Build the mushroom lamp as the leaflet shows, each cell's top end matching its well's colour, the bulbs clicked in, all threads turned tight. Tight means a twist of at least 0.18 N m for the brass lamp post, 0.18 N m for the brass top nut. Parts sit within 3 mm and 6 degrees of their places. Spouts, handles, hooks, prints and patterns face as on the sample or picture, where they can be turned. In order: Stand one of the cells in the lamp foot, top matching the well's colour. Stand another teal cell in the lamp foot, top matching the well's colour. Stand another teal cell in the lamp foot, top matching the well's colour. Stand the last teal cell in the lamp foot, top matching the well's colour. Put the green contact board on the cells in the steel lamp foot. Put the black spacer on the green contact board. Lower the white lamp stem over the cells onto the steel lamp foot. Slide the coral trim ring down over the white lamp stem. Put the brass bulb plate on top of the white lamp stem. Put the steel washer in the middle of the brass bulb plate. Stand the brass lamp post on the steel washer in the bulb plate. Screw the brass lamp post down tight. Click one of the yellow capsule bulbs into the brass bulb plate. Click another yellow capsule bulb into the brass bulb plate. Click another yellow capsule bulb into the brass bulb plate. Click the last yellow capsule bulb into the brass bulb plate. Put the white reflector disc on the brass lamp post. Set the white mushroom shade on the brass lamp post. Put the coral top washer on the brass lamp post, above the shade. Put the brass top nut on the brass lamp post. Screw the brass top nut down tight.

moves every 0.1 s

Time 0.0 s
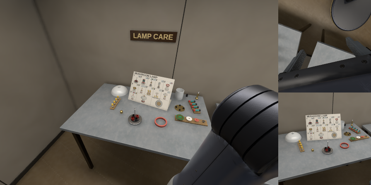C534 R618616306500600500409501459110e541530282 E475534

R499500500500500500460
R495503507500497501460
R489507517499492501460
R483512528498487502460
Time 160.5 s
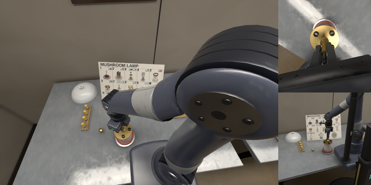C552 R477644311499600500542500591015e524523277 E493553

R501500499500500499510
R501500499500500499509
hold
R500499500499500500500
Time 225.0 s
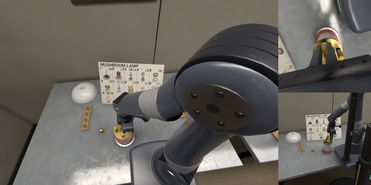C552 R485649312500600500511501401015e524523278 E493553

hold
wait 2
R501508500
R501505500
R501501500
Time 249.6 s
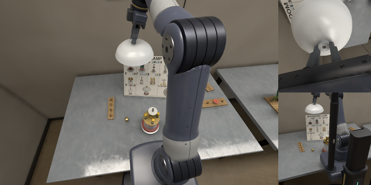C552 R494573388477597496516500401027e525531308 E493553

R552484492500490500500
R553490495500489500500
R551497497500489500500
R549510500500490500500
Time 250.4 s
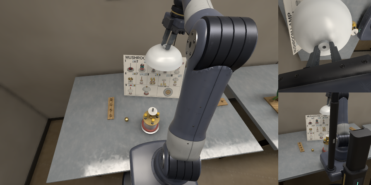C552 R531583386477597490542500409027e536531308 E493553

R507551500
R506551500500499500500
R506548499
R504537499
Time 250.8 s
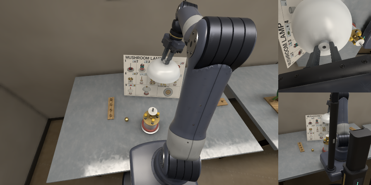C552 R534605386477597489544500410027e538532310 E493553

R503525499
R502511500500499500500
hold
hold
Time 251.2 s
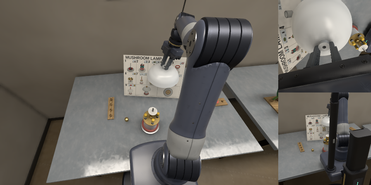C552 R535613386477597489544500410027e538533312 E493553

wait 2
R500499499
hold
R499499499
hold
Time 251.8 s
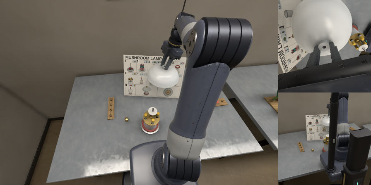C552 R535612386477597489544500410027e538533312 E493553

R500499499
hold
R500498497
R496495486
R492491472
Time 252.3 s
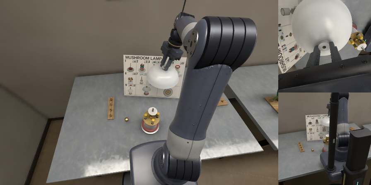C552 R533611382477597489544500410027e537532309 E493553

R488487460
R485486454
R484487450500500500500
R484490449
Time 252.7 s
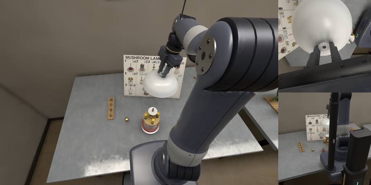C552 R527606363478597490544501410027e534525291 E493553

R484495449
R484499449
R483502449
R484505450
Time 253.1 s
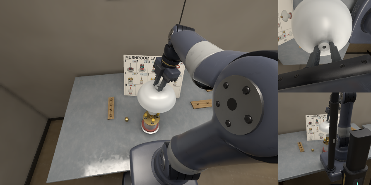C552 R519606341478597490544501410027e533522269 E493553

R486509456
R489513465500500500500
R494519480
R499523494
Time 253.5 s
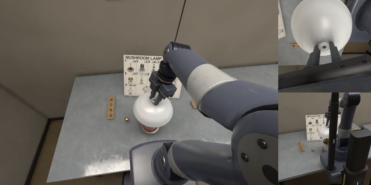C552 R515613329478597490544501410027e534523257 E493553

R501525500
R501525501
R500523500
R500518500
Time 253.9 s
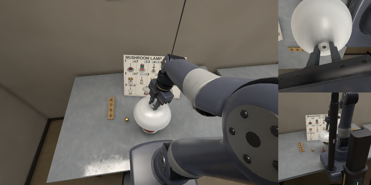C552 R515624329478597490544500410027e533523262 E493553

R501511500
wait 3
R500499500
hold
R500500501
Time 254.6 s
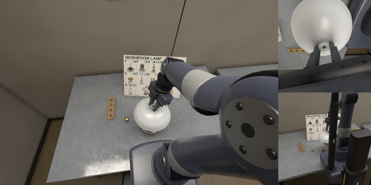C552 R515626329478597490544501410027e533523264 E493553

hold
hold
hold
R501502500
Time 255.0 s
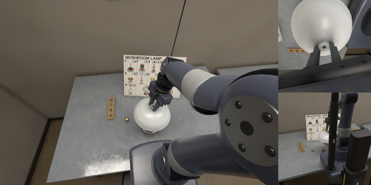C552 R515626329478597490544501410027e533523265 E493553

R501505500499500501500
R501506500
R501505501
hold
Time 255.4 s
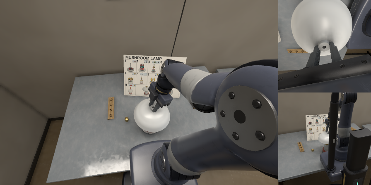C552 R515629329477597489544500410027e533522267 E493553

hold
hold
R500505500
R500510500
R501511500
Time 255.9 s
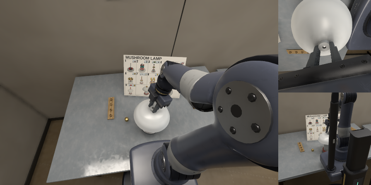C552 R515631329477597489544500410027e533522269 E493553

R501508500
R500507500
R500506500
hold
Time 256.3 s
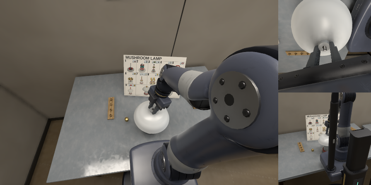C552 R515634329477597489544500410027e533522272 E493553

hold
R501501500500500500511
hold
hold
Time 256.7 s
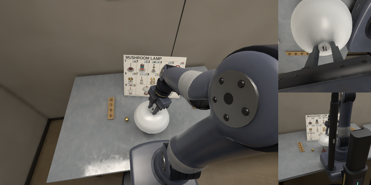C552 R515635329477597489544500410037e533522272 E493553

hold
R500498500
R500489500
R503482501
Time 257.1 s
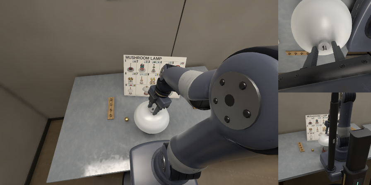C552 R515633329477597489544500410038e533522270 E493553

R516487505501501499500
R531497510501501498500
R542507515501502498500
R548515517500502497500
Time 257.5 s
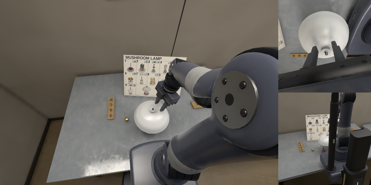C552 R527631333479597490542500409038e533522272 E493553

R551518519500502497500
R551519519501502497500
R551519518502502496500
R550518517501501496500
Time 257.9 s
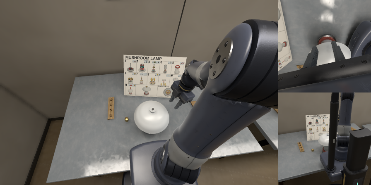C552 R549639341482598492540500408038e538524286 E493553

R550518518501502496500
R551519519501502496500
R551519518502502496500
R551518518502502497500
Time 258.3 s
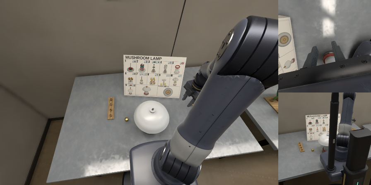C552 R570647348487599494537499407038e549529299 E493553

R551518518501502497500
R550518518501502496500
R550518518502502496500
R550518519502502497500
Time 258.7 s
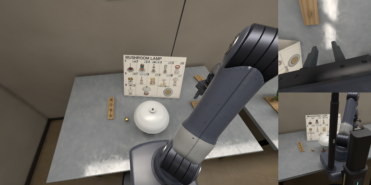C552 R592654356491599496534499406038e562537309 E493553

R550518518501502497500
R551519518501502496500
R550518518502502496500
R550518519502502497500
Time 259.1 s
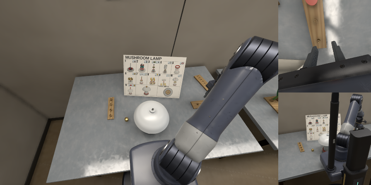C552 R614662363495600498531499405038e574548317 E493553

R550518518502502497500
R549518518501502497500
R542515515501502497500
R532511512501501497500
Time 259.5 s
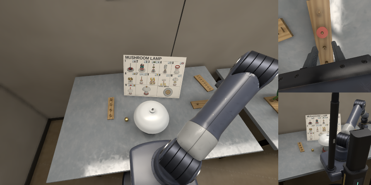C552 R634670370498600499528500404038e586562323 E493553

R518505506
R505501502501500499500
hold
R499499500
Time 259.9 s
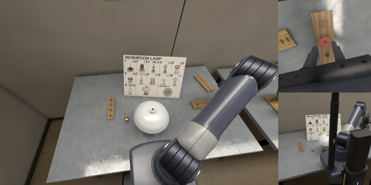C552 R639672372500600500528500404038e588565324 E493553

R500499500500500500512
hold
hold
hold
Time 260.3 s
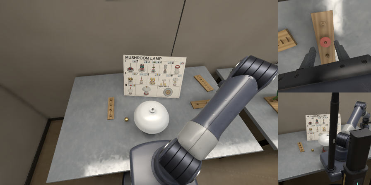C552 R639672372500600500528500404050e588566324 E493553

R499501499
R498508498
R498515497
R498518498
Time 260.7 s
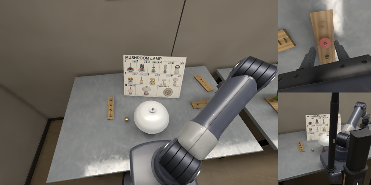C552 R639675372500600500528500404050e589567324 E493553

R499517499
R499514499
R500509499
R500505499
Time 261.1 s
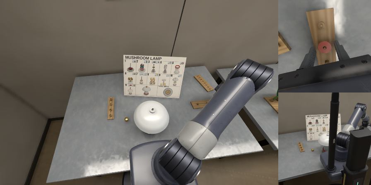C552 R639681372500600500528500404050e590570326 E493553

hold
hold
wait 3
R498498499
hold
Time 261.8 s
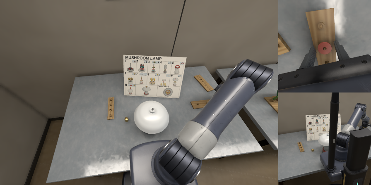C552 R639682371500600500528500404050e590570326 E493553

hold
hold
R500499499501500499460
R500499499501500499460
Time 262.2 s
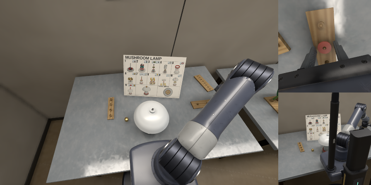C552 R639681371500600501528500404042e590570325 E493553

R500499499500500500460
R499500500500500500462
R499500500500500500500
hold
hold
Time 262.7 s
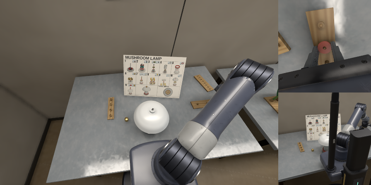C552 R639681371500600500528500404034e590570326 E493553

hold
R499495499
R497487498
R488477495
R475471491
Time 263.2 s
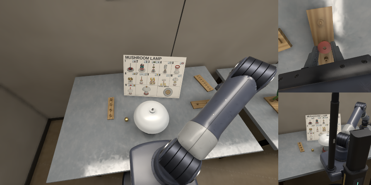C552 R636676371500600501528500404034e588565324 E493553

R465467488
R460466486
R460467485
R459467485
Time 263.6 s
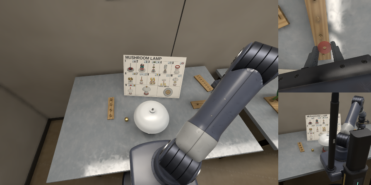C552 R621662365501600501528501404034e576549317 E493553

R459467485
R458468485
R458470484
R457471484
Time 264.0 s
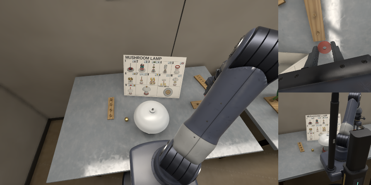C552 R603649359501600501528501404034e562536307 E493553

R457473484
R456474484
R455476484
R454478484
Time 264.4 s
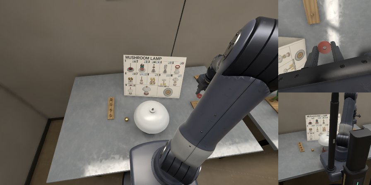C552 R584637353501600501528501404034e548527295 E493553

R453480483
R452483483
R452486483
R451488482
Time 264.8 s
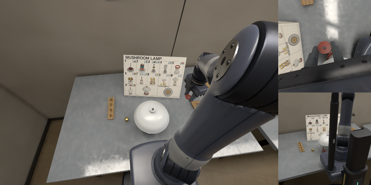C552 R563630346501600501528500404034e537523280 E493553

R450490482
R450493483499500501500
R450495483
R451497483
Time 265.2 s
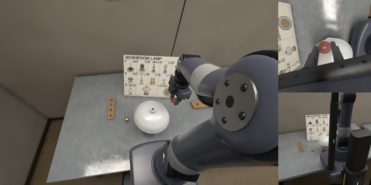C552 R541627338501600500528500404034e532522267 E493553

R451499483
R450500483
R456503485
R469507490
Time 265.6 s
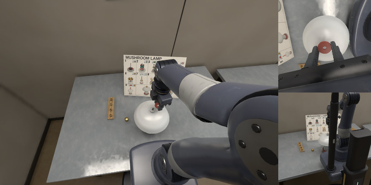C552 R521627331501600500528500404034e535523261 E493553

R483507495
R493504498
hold
R500499501
